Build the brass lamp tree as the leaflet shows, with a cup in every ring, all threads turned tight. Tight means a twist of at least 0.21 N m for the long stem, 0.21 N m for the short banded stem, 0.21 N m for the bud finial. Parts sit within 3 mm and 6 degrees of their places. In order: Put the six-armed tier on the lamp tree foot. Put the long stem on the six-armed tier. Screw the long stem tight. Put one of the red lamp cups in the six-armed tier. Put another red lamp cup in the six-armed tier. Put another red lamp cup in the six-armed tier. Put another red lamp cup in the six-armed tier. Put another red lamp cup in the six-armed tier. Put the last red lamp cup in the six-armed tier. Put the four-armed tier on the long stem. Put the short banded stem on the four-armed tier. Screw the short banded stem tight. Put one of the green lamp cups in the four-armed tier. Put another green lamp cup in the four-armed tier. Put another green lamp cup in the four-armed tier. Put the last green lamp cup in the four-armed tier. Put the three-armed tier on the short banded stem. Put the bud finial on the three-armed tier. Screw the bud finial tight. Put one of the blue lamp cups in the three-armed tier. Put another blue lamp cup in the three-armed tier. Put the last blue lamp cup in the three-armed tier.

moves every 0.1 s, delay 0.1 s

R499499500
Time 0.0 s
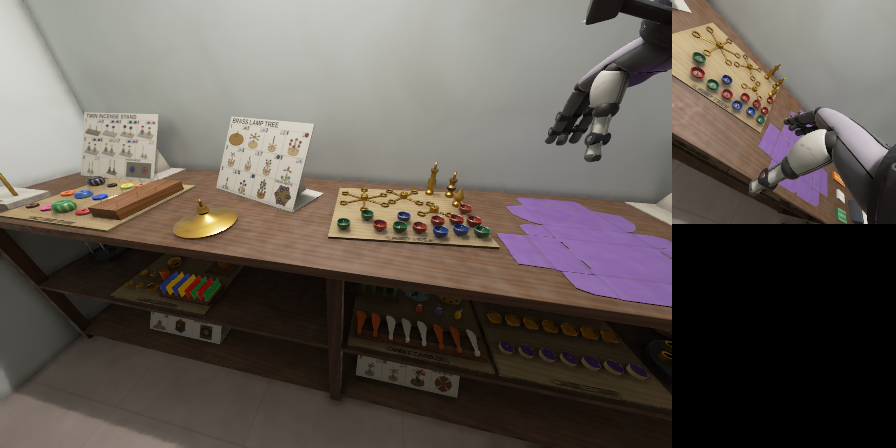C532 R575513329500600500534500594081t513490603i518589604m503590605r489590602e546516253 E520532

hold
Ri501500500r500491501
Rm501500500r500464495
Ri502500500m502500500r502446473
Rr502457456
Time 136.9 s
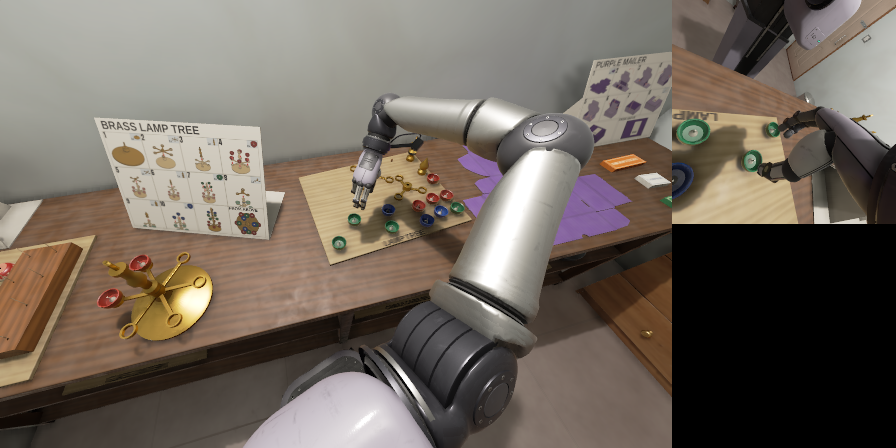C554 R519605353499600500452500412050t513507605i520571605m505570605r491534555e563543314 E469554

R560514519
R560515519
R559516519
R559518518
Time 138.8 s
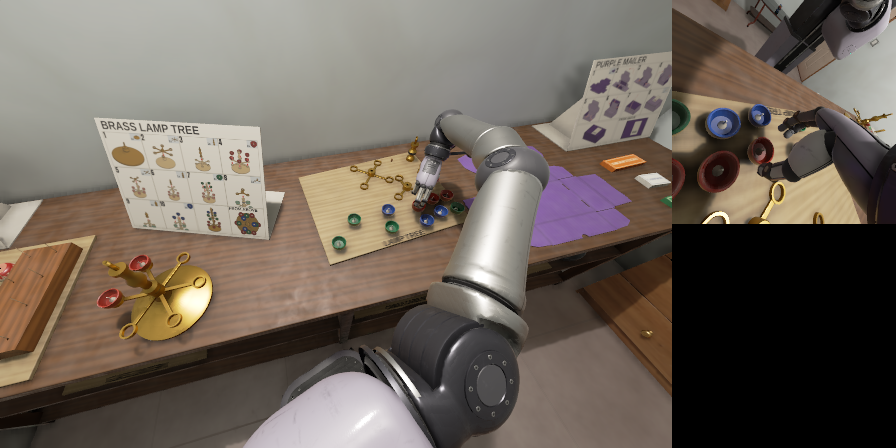C554 R561621367500600500452500412050t513507605i520571605m505570605r491534555e564557319 E469554

hold
R499508499t500505500i500495500m500495500
R500517499
R500522499i500495500m500495500
R500520499t500504500i500495500m500495500
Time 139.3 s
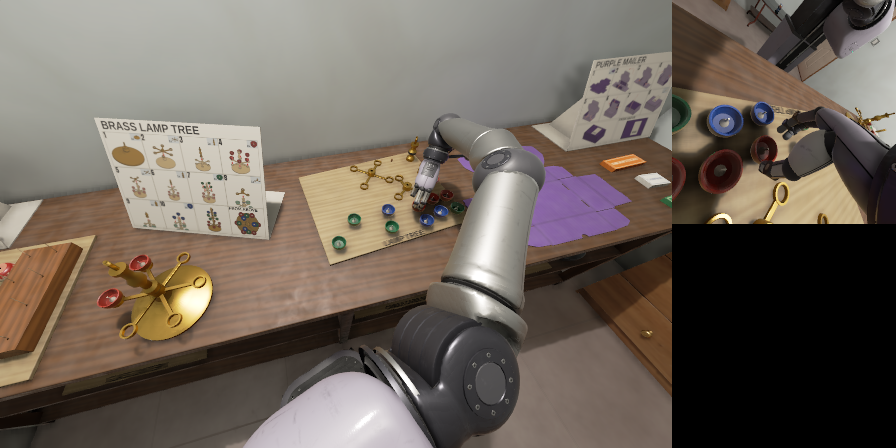C554 R561624367500600500452500412043t513511605i520567605m505566605r491534555e564559319 E469554

R500512499t500504500i500495500m500495500
Rt499504500i500495500m500495500
R500501499t499499500i500495500m500499500
Rt500504499i500499499m500498499
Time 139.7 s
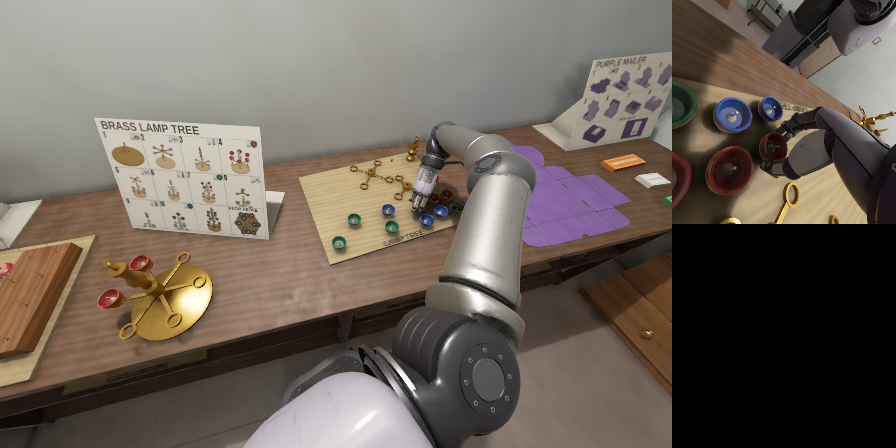C554 R561628367500600500452500412036t513514605i520562605m505562605r491534555e563561320 E469554

Rt501509499i500498500m500497499r500500498
Rt501512498i500497499m500496499
Rt501510499r500500498
R499498499t501511498i499494499m500494499r500500498
R499493499r500500498
R498485499r500500498
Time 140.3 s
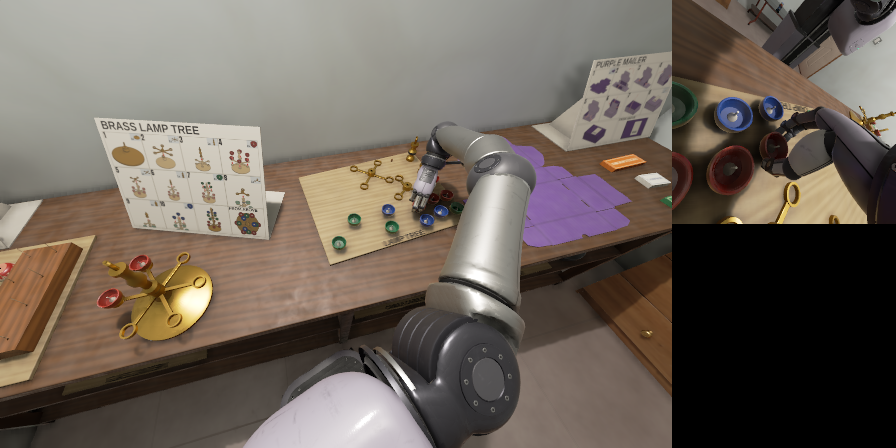C554 R561628367500600500452500412034t513515604i520562605m505562605r491534553e563561320 E469554

R493471497500501500500r500500498
R485460494500503500500t501511498m500494498r500500498
R469458489500505500500r500500498
R454464484500508500500t501512498r500501498
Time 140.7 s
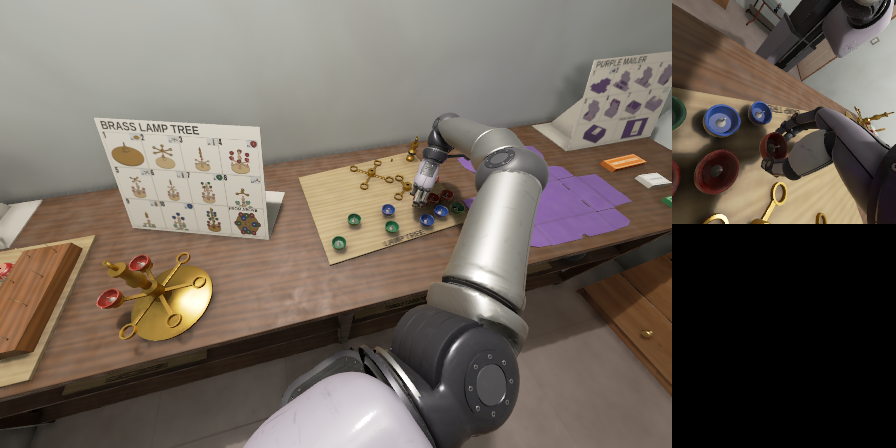C554 R559621366500600500451500413034t513515604i520561605m505561605r491534550e565557318 E469554

R442474480500510500500
R436481478500512500500e513488486
R433487477500512500500r500501498
R432491477500513501500
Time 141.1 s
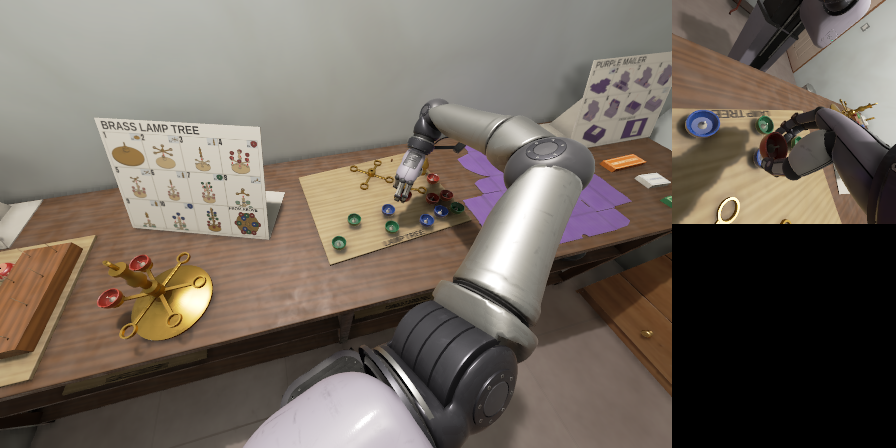C554 R542611361501600501442501418034t513515604i520561605m505561605r491535548e570549312 E469554

R432493478499513501500
R432494478499513501500
R432495478499512501500
R432495477500512501500
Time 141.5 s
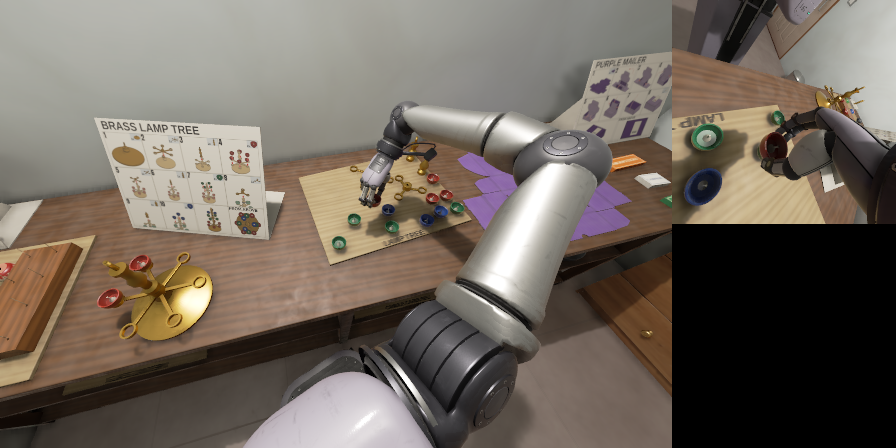C554 R520608353501600500431501428034t513515604i520561605m505561605r491536547e569546311 E469554

R432496477500513501500
R432495477500513501500
R432496478500513500500
R432496478500512500500
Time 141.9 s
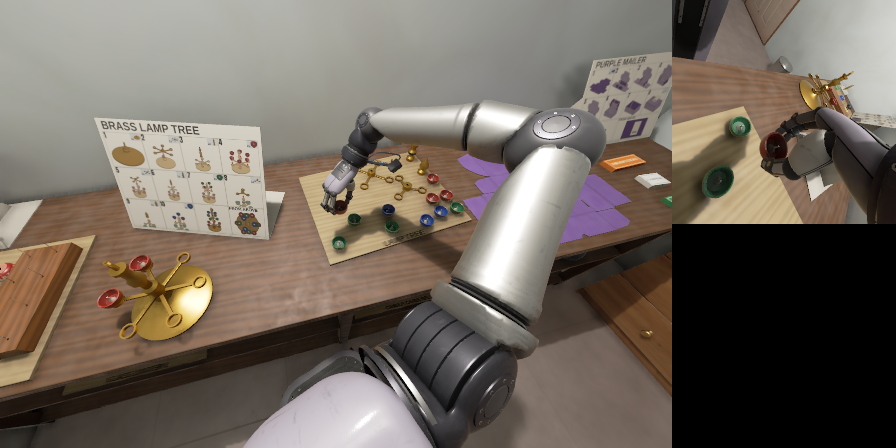C554 R497607346500600500421501438034t513515604i520561605m505561605r491536547e562539313 E469554

R431496478500512501500
R431496478500512501500
R431496478500513501500
R431496478500513501500
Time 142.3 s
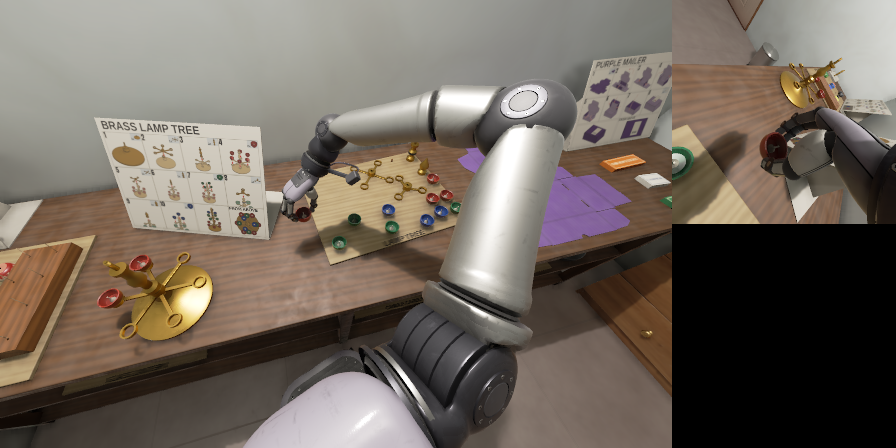C554 R474605339501600500413501450034t513515604i520561605m505561605r491536547e550533315 E469554

R431495477500513501500
R431496477500512501500
R431496477500512501500
R431496477500512501500
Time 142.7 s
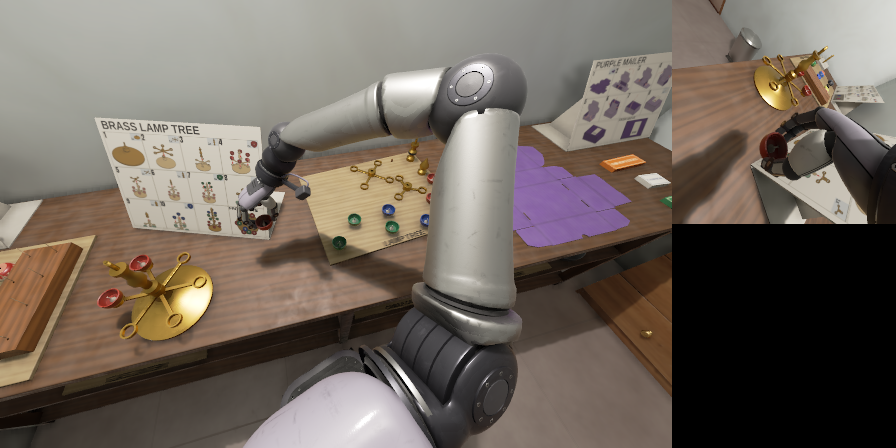C554 R452603331501600500407501464034t513515604i520561605m505561605r491536547e533528315 E469554

R431496477500513501500
R431496477501513501500
R430496477501512501500
R432496478500512501500
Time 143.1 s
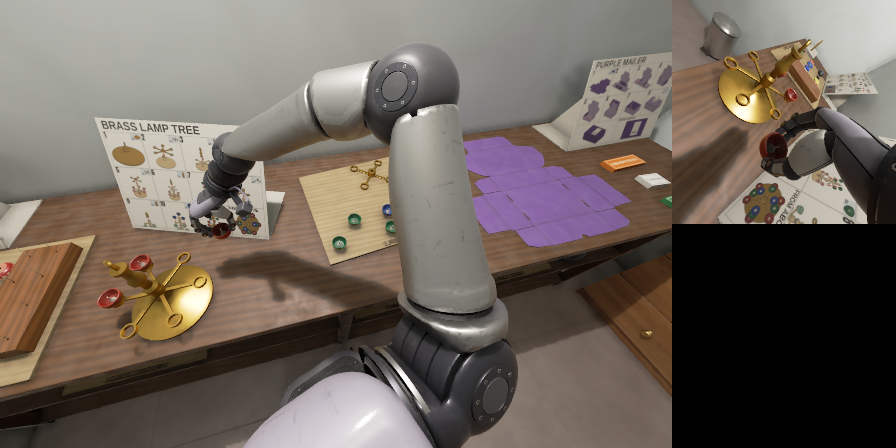C554 R429602324501600500403501478034t513515604i520561605m505561605r491536547e513525310 E469554

R439496479500511501500
R450497483500509501500
R468498488
hold
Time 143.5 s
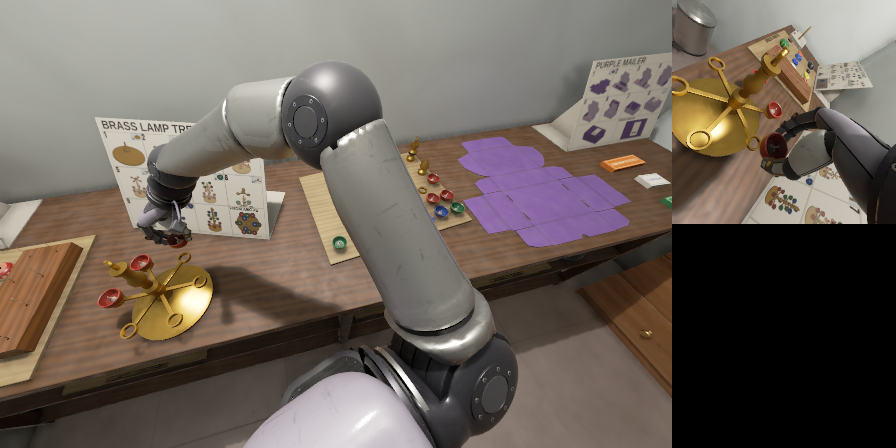C554 R409601318501600500400501490034t513515604i520561605m505561605r491536547e496526301 E469554

hold
hold
hold
hold
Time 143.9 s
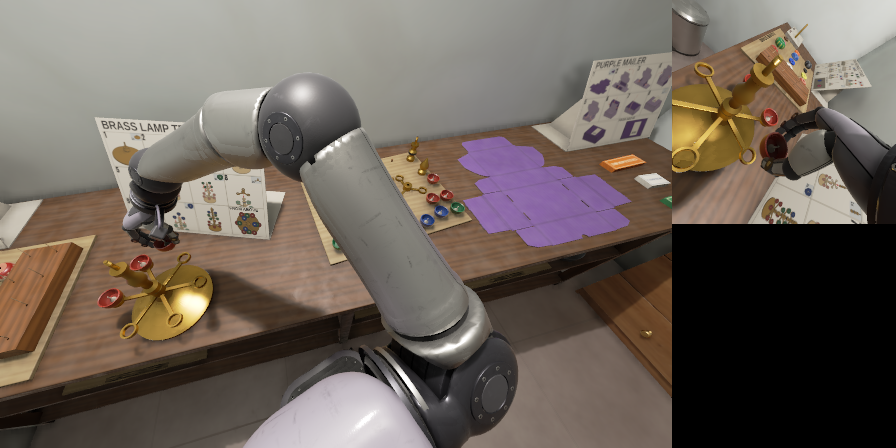C554 R405601316500600500400500492034t513515604i520561605m505561605r491536547e492527300 E469554

hold
R501500499
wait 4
R500500498
R501502495500499500500e502502503
R501504491500498500500e505504508
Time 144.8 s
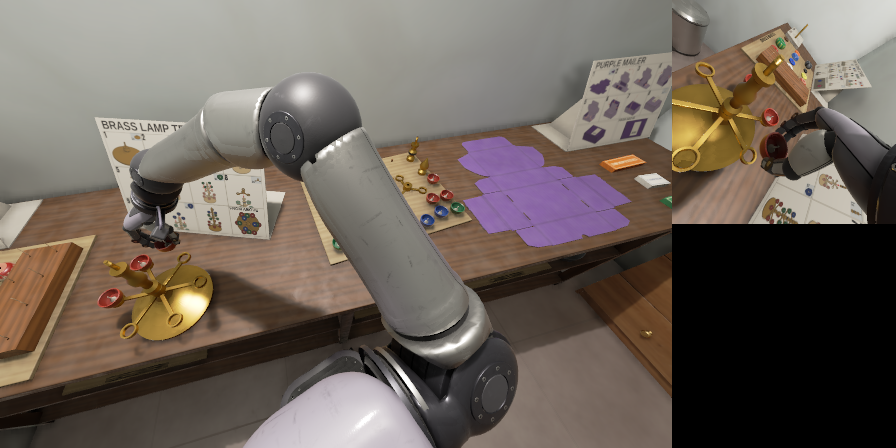C554 R405601316500600500400500492034t513515604i520561605m505561605r491536547e493527300 E469554

R501505489500497500500e508507514
R501504489500496500500e509510518
R501503490500496500500e511514521
R501501494e512518523
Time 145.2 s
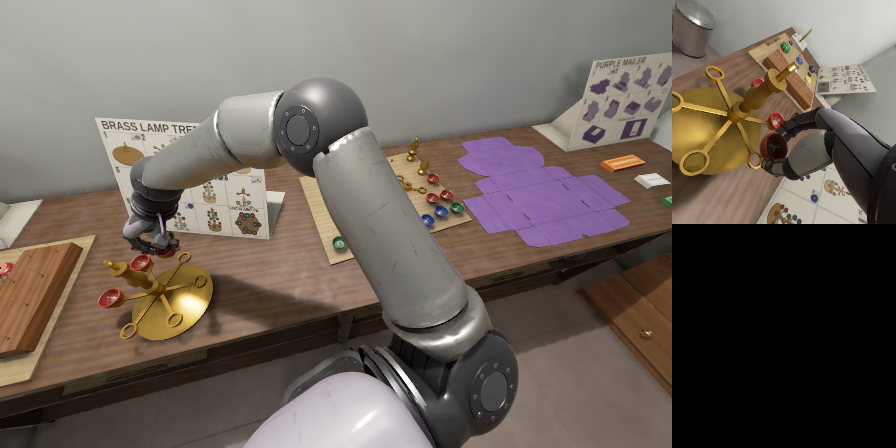C554 R405603312500600500401500488034t513515604i520561605m505561605r491536547e495529303 E469554

R500498500500500500500e512521524
R500496506500502500500e512523523
R499494511500504500500e510523521
R499494512500504500500e508521517
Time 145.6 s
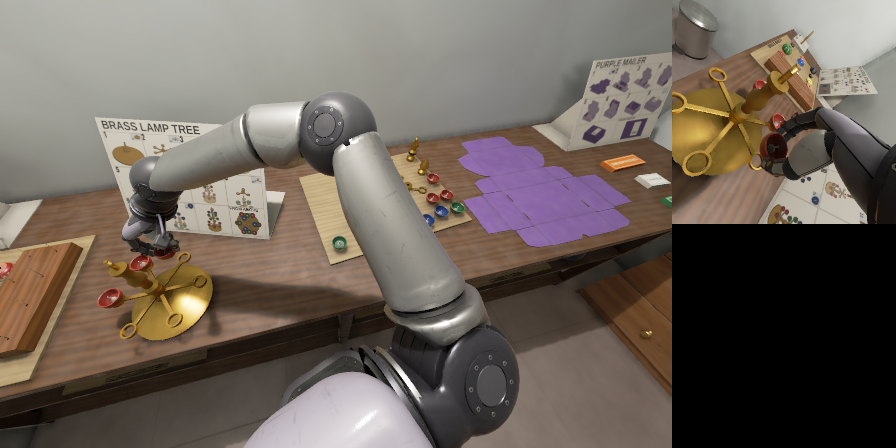C554 R406602313501600500401500488034t513515604i520561605m505561605r491536547e498535311 E469554

R499494511500504500500e506516512
Re503510507
hold
hold
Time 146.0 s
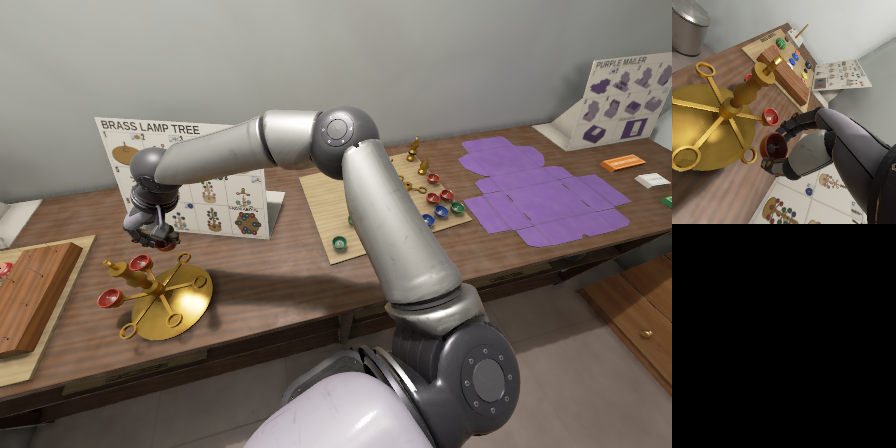C554 R405601316500600500400500492034t513515604i520561605m505561605r491536547e501541316 E469554

hold
R500510499
R500520499
R500527499
R500526499
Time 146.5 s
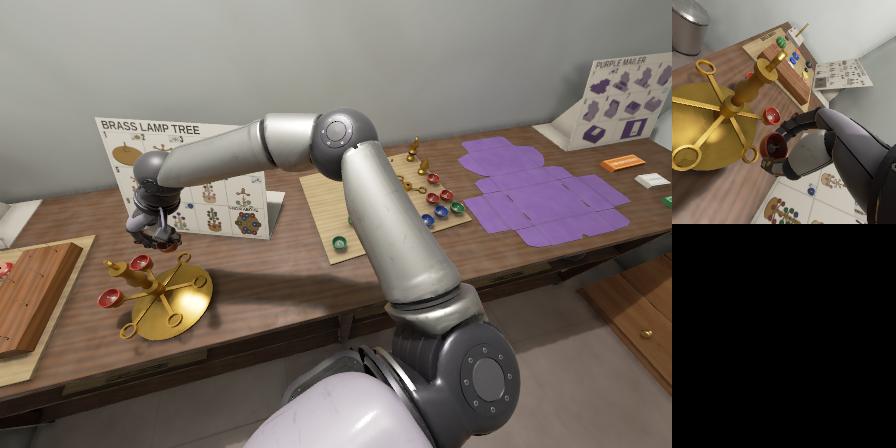C554 R405604316500600500400500492034t513515604i520561605m505561605r491536547e500543317 E469554

R500518499
hold
hold
hold
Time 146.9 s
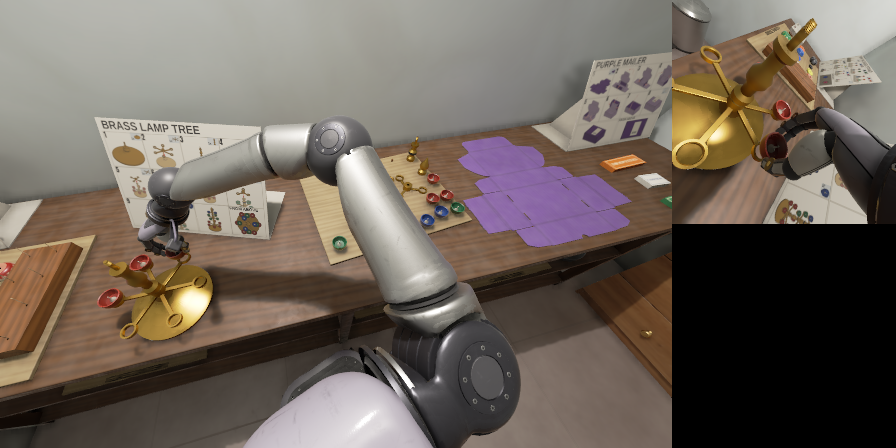C554 R405611316500600500400500492034t513515604i520561605m505561605r491536547e499545317 E469554

hold
R500503500
R500506500501500501500
R500509500
R500510499
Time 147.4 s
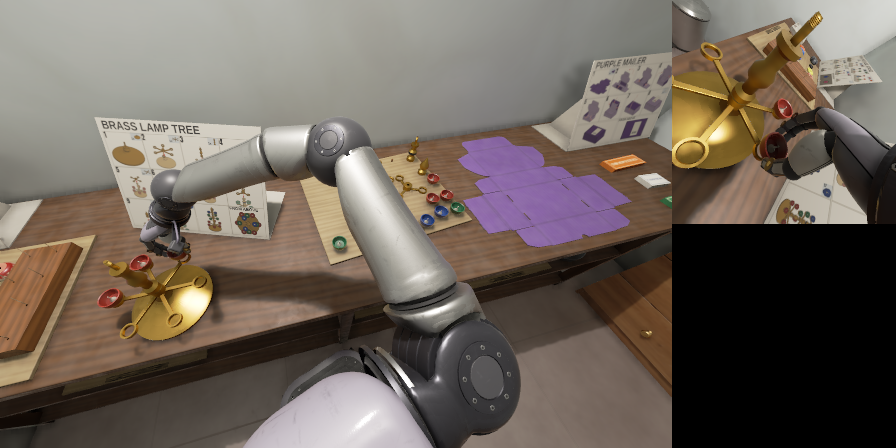C554 R405612316500600500400500492034t513515604i520561605m505561605r491536547e499545317 E469554

R500508498
R499506498
hold
hold
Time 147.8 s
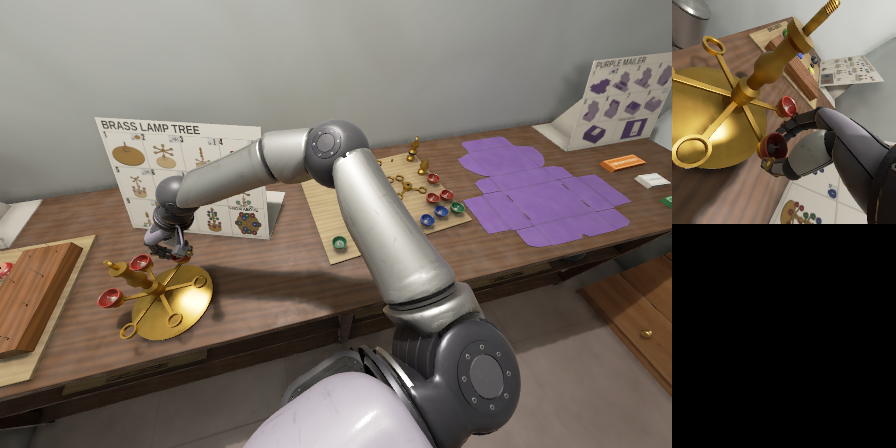C554 R405615316500600500400500492034t513515604i520561605m505561605r491536547e498546317 E469554

hold
Rt500509499i499495499m500495499
R500497499t500503500i500498500m500498500
R500492499t500499500i500501500m500501500
R502485500t500498500i500502500m500502500
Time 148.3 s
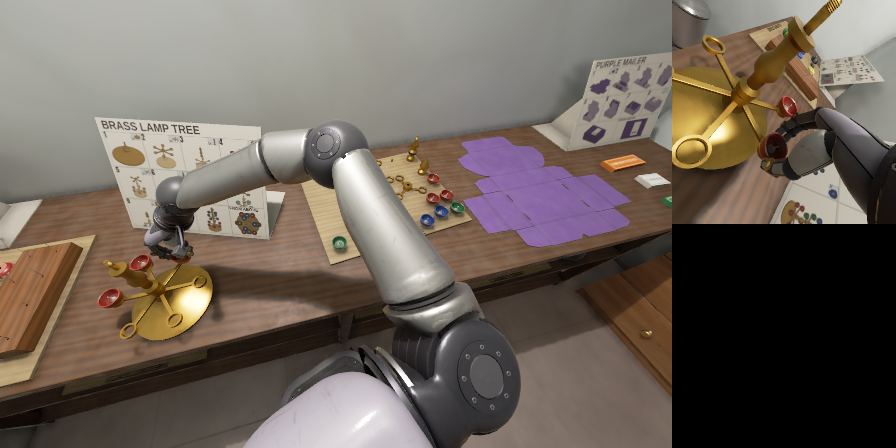C554 R405615316500600500400500492035t513514605i520562605m505561605r491536547e498546317 E469554

R511477503500501500500t500497500i500504500m500504500
R524471507500502500500t500496500i500505500m500504500
R541475513500504500500t500495500i500507500m500507500r500499504e542480508
R555484517500505500500r500498505e554483510
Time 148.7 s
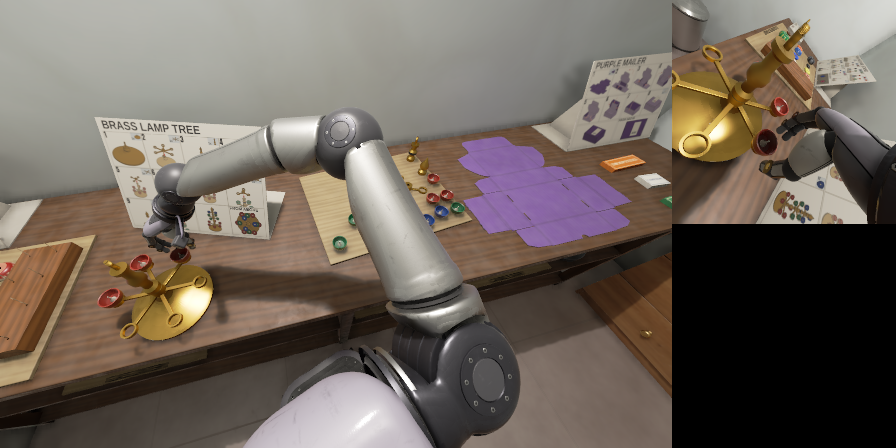C554 R410607318499600500400500494043t513510605i520566605m505566605r491536547e502542317 E469554

R564493521500505500500t500498500r500498506
R567498522500506499500r500499505
R568500521499506499500
R568501521499506499500r500500502
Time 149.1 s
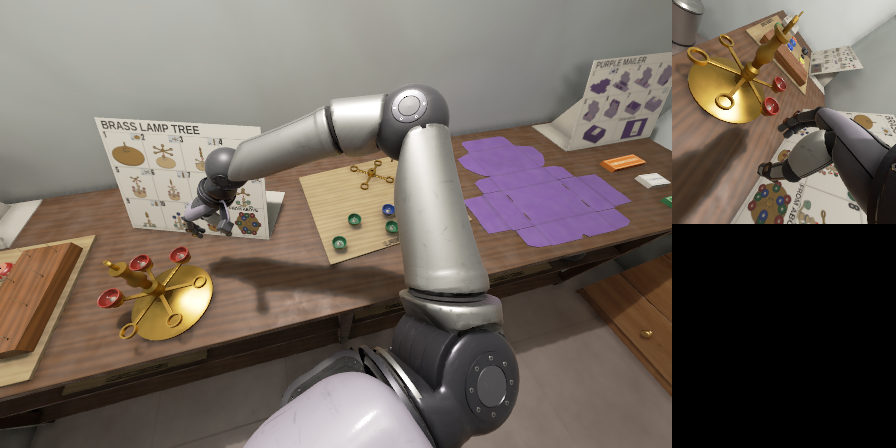C554 R431605325499600501400499501050t513508605i520570605m505570605r492533554e521537320 E469554

R568502521500505499500e566507498
R568503522500505499500r500500501e566513495
R567503522500505499500e566518491
R567503522500506499500e565522486
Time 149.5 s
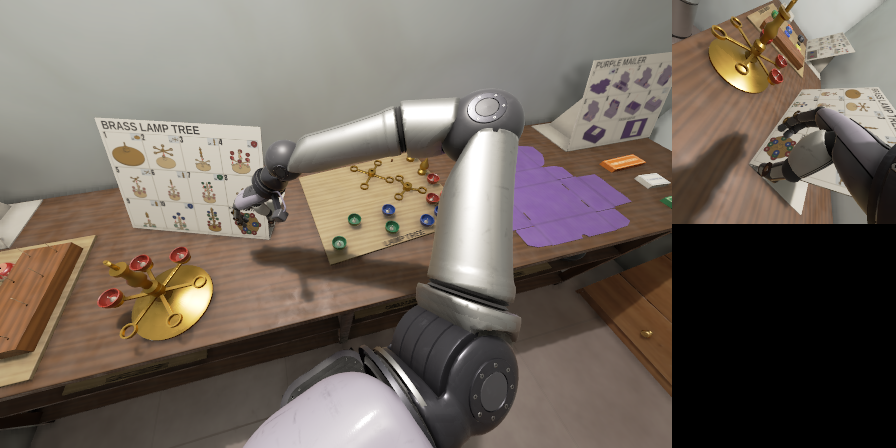C554 R454606333499600500400499507050t513508605i520570605m505570605r492534555e544538320 E469554

R567503521500506500500
R567503522500506500500
R567503522500505499500
R567503522500505499500
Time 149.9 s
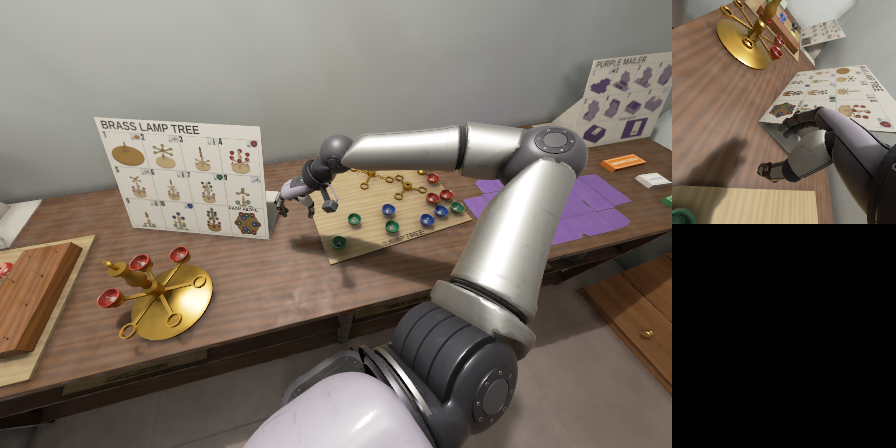C554 R477606341499600500401499514050t513508605i520570605m505570605r492534556e566547315 E469554

R567503522500506499500
R567503522500506499500
R568503522500506499500
R568503522500505499500
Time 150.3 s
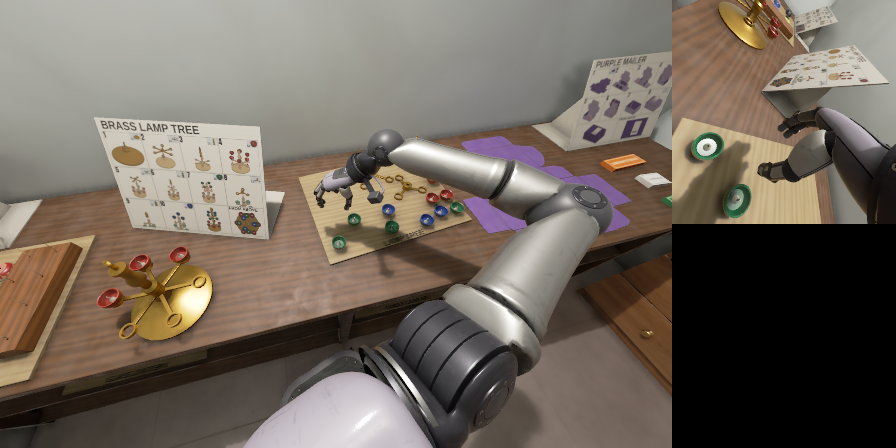C554 R499607349499600500402499521050t513508605i520570605m505570605r492534556e582563305 E469554

R568503522500506499500e514548475
R568503523499506498500e509536479
R569504523499506498500
R569503523500506499500
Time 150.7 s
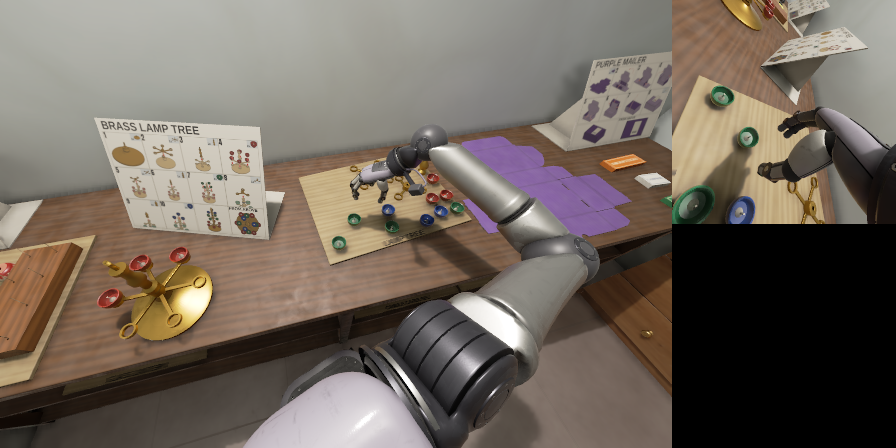C554 R522609357499600500404499527050t513508605i520570605m505570605r492534556e588581296 E469554

R569503523500506499500
R569503522500506499500
R569505522500506499500e503495497
R568507523500506499500e502491500
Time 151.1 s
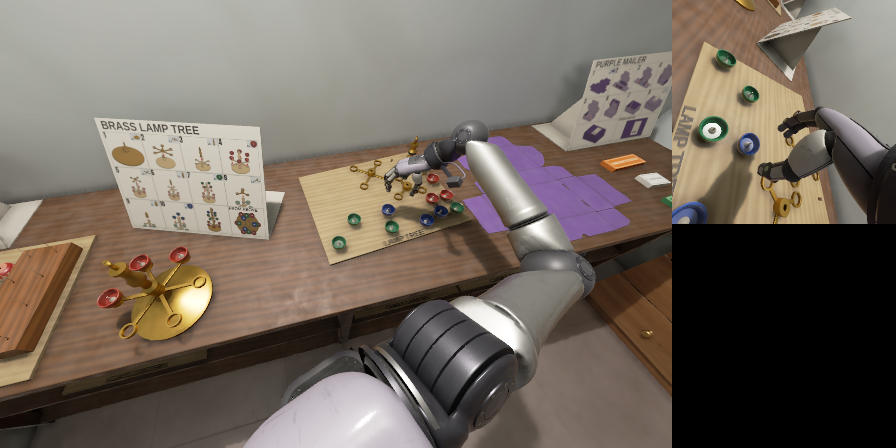C554 R545610365499600500406499534050t513508605i520570605m505570605r492534556e589587292 E469554

R567511523500506498500e500488505
R564516522500505499500e498487508
R551523517500504499500e497490509
R535527511500503499500
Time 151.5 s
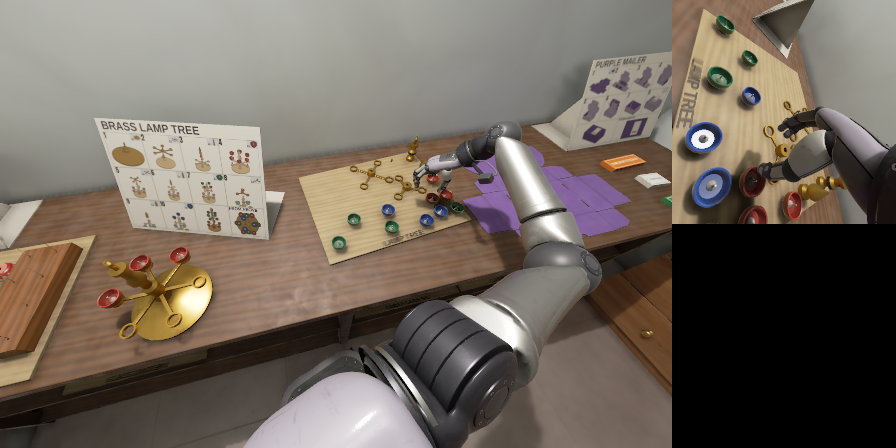C554 R567615372499600500408499539050t513508605i520570605m505570605r492534556e590584293 E469554

R519520506
hold
hold
hold
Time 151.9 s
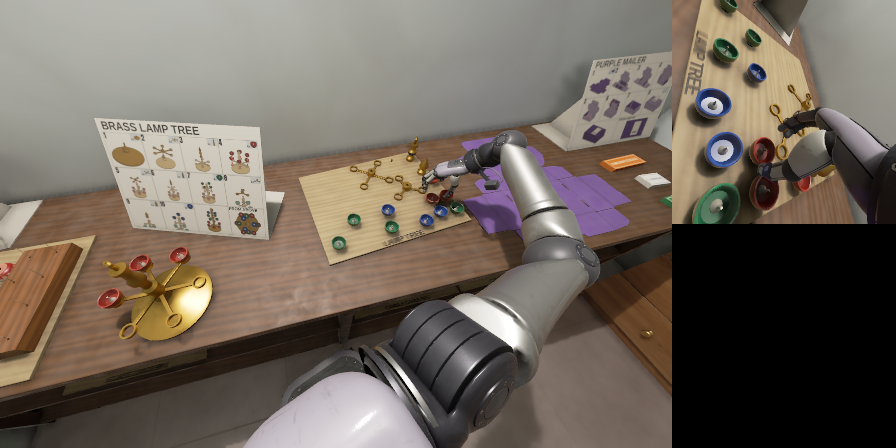C554 R574621374499600500409499541050t513508605i520570605m505570605r492534556e589582294 E469554

hold
hold
hold
R498499500
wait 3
R499508500500503500500t500504500i500496500m500496500
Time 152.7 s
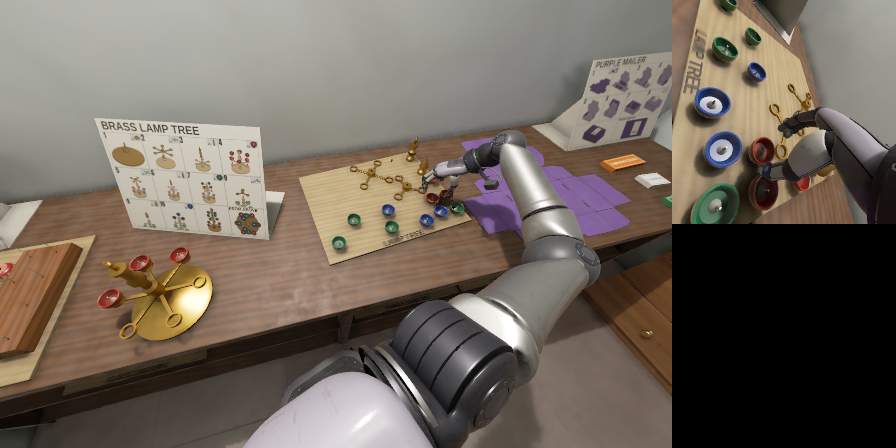C554 R574621375500600500409500541050t513508605i520570605m505570605r492534556e589582294 E469554

R499517500500505500500t500505500i500495500m500495500
R499521499500505500500i500495500m500495500
R499519499t500504500i500495500m500495500
R499513499t500504500i500495500m500495500
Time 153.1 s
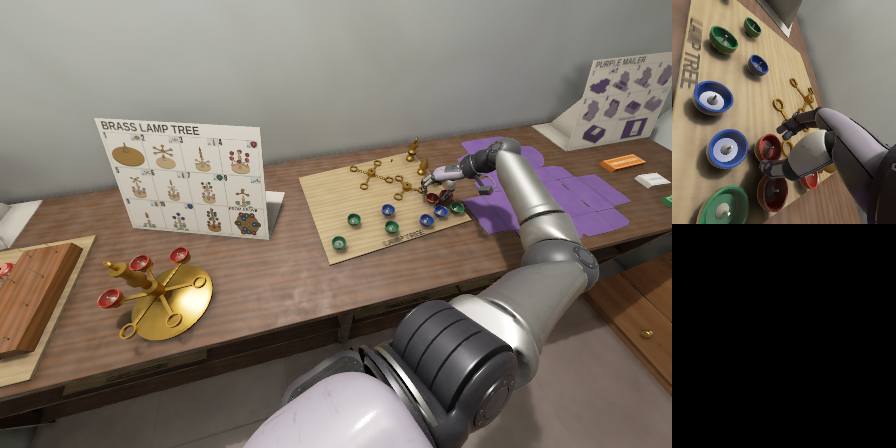C554 R574626375499600500411500545041t513512605i520565605m505565605r492534556e589584294 E469554

Rt500504500i500495500m500495500
Rt499504500i500495500m500495500
R499500499500500499500t500503500i500499500m500499500
Rt500507499i500498500m500497499r500500498
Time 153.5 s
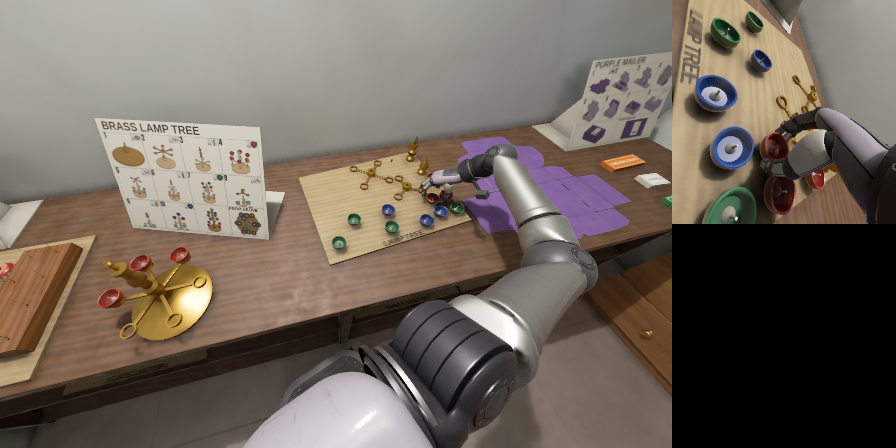C554 R574629375499600500411499546035t513514605i520561606m505561606r492534556e589584293 E469554

Rt501512498i499496499m500495498
Ri499495499r500500497
R499499500t501513498i499493499m500493498
R499493500r500500498
R498486499r500500498
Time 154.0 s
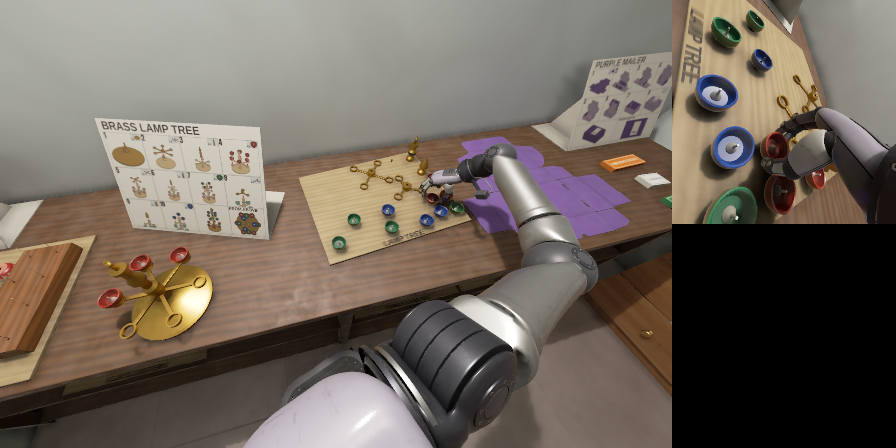C554 R574629375500600500411500546033t513515605i520561605m505561605r492534553e589584293 E469554

R490476496r500500498
R480470491
R465471483r500500498
R452478477500501500500
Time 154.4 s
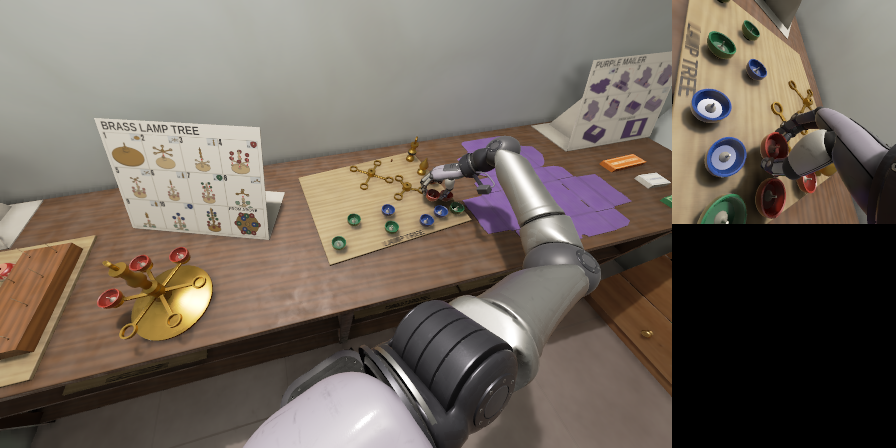C554 R571623374500600500411500546033t513515605i520561606m505561605r492534550e590584292 E469554

R443485473e503517484
R440489471r500501498e502515487
R439491471e501511490
R438493470e501506494
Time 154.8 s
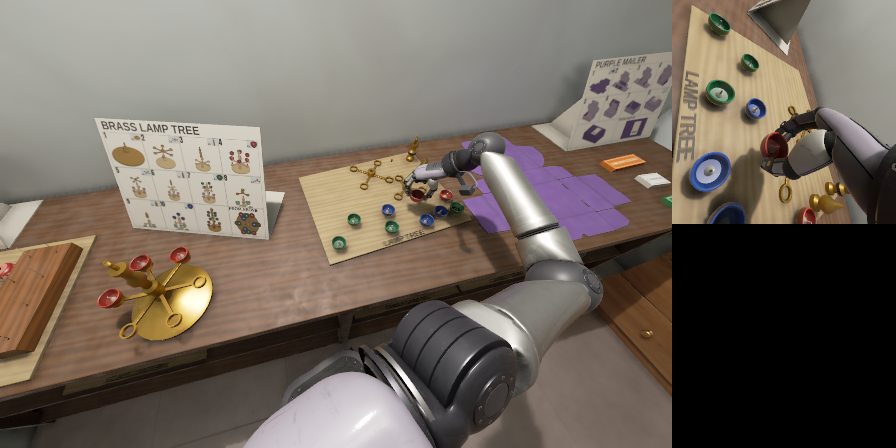C554 R554616366501600500412500547033t513515605i520561606m505561605r492534549e591589287 E469554

R438494471500501501500
R438495470r500501499
R438495471
R438495470
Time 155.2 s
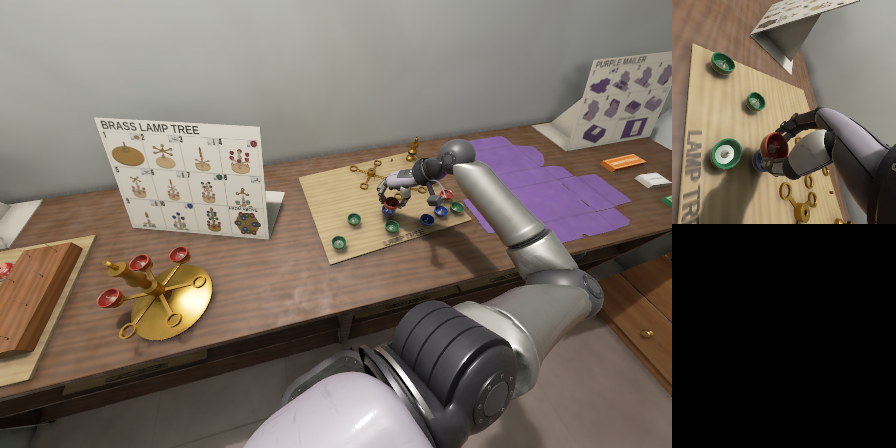C554 R533614356501600500412500548033t513515605i520561606m505561605r492535547e591590286 E469554

R438495471
R438495471
R438495471
R438495471500501500500
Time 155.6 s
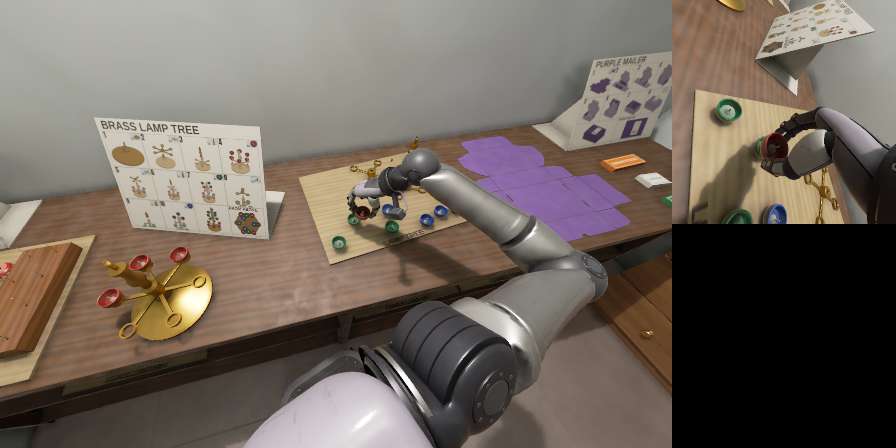C554 R512612346500600501412500548033t513515605i520561606m505561605r491536547e591583291 E469554

R438495471
R438495471
R438495471
R438495471500501501500
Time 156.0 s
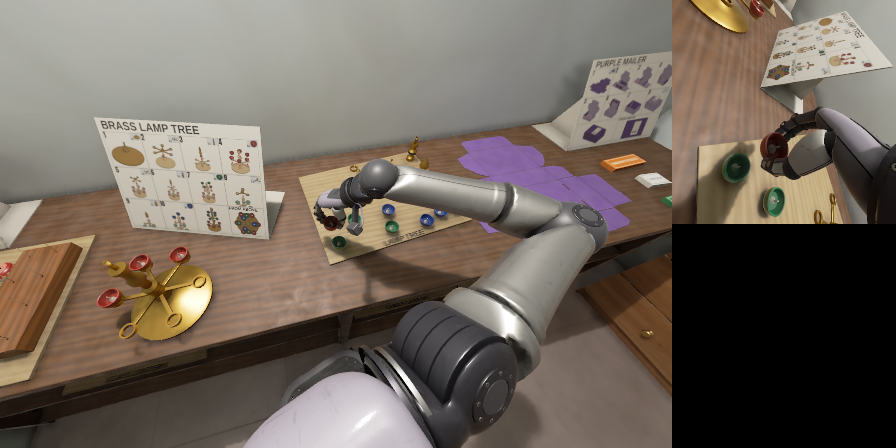C554 R492611336501600501413500548033t513515605i520561606m505561605r491536547e583567304 E469554

R438495471
R438495470
R437495470
R437495471
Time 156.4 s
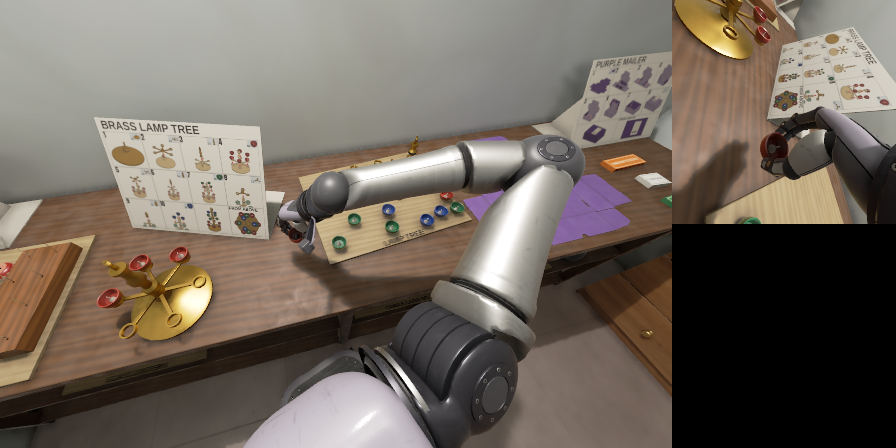C554 R471609326501600501413500549033t513515605i520561606m505561605r491536547e565548316 E469554

R437495471
R438495470500501501500
R438495469
R438496469e431492498
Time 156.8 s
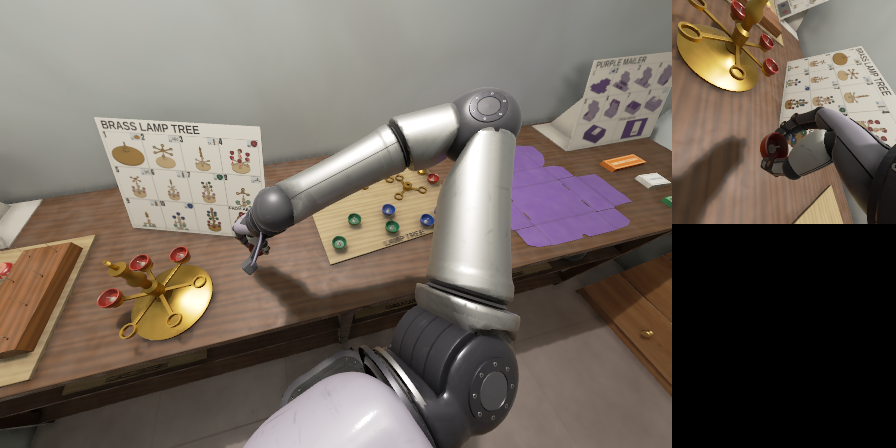C554 R450608316501600501413500549033t513515605i520561606m505561605r491536547e540537320 E469554

R438497470
R440500471
R450506476
R462511481
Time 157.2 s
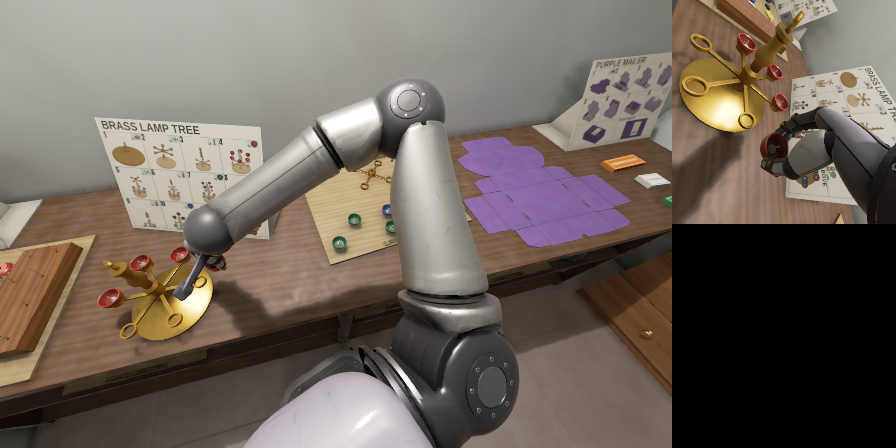C554 R430607306501600500413500550033t513515605i520561606m505561605r491536547e516535318 E469554

R479510489
R490505495500501501500
hold
hold
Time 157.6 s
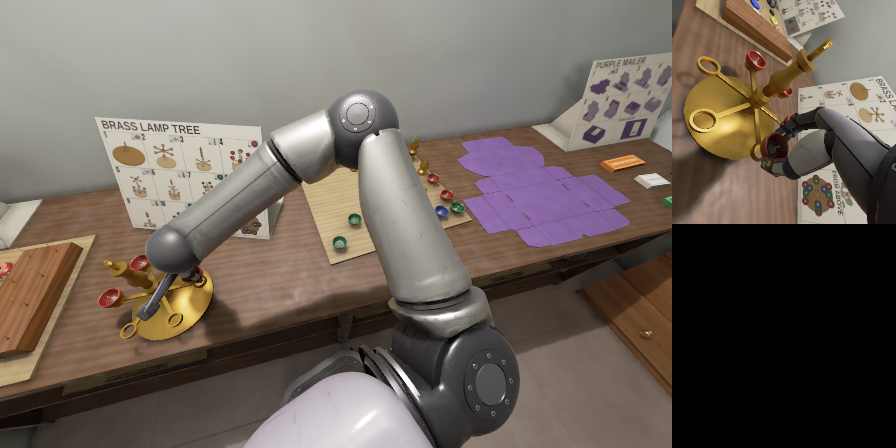C554 R420611302500600500413500550033t513515605i520561606m505561605r491536547e505536316 E469554

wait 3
R501500500
hold
hold
R501500499
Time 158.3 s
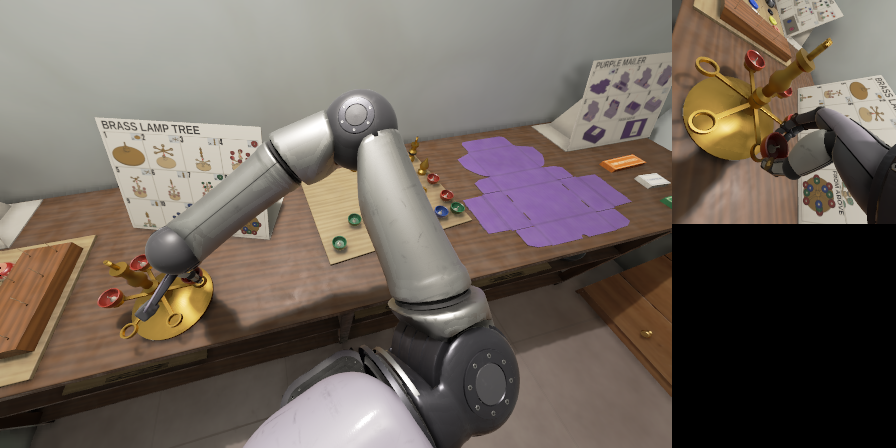C554 R420611302500600500414500551033t513515605i520561606m505561605r491536547e505537316 E469554

hold
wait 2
R499503499
R498506498
R498509498
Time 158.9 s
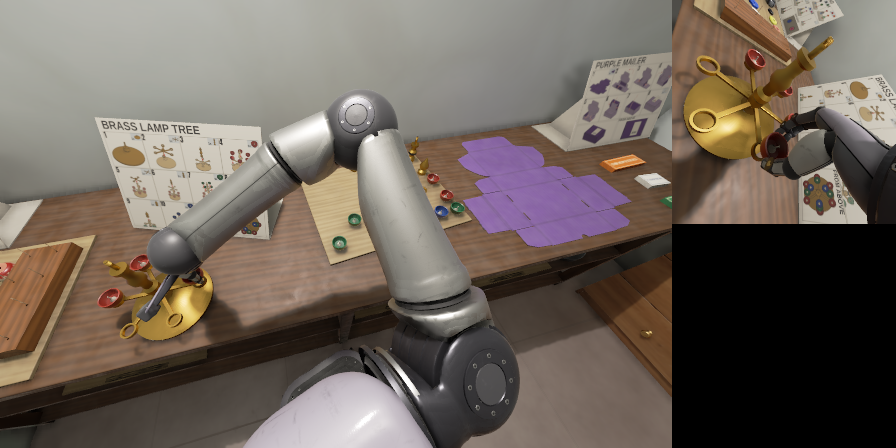C554 R420611302500600500414500551033t513515605i520561606m505561605r491536547e505537316 E469554

R499510499
R500508499
R500506499
Re500505503
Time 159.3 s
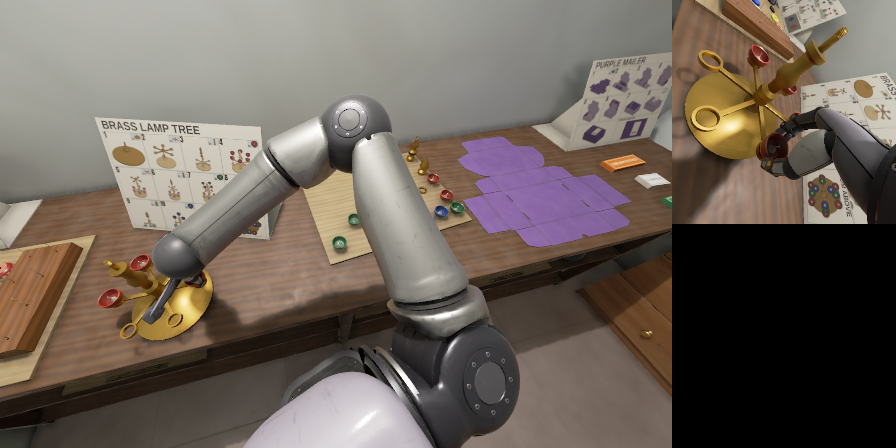C554 R420615301500600500414500551033t513515605i520561606m505561605r491536547e504538316 E469554

hold
hold
hold
Rt501510498i500495499m500496499
R500498499t500503500i500498500m500499500
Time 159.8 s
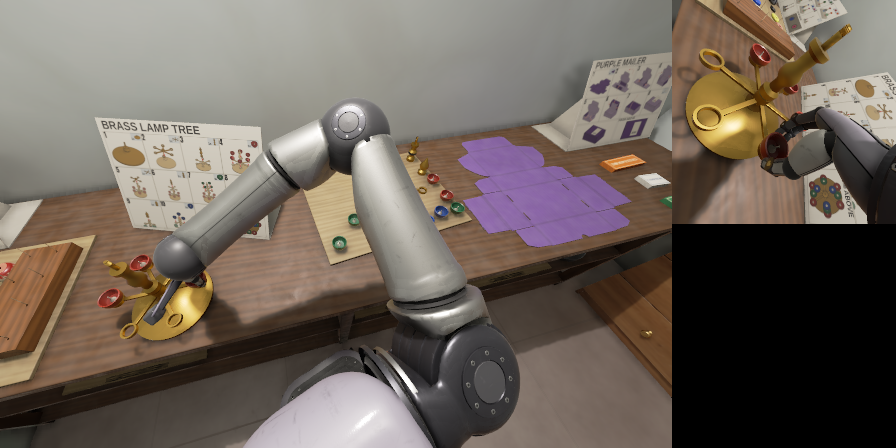C554 R420615301500600500414500551033t513515605i520561606m505561605r491536547e503539316 E469554

R500493499t500499500i500501500m500501500
R502486500t500498500i500502500m500502500
R509477505500502500500t500497500i500504500m500503500
R519471511500505500500t500496500i500504500m500504500
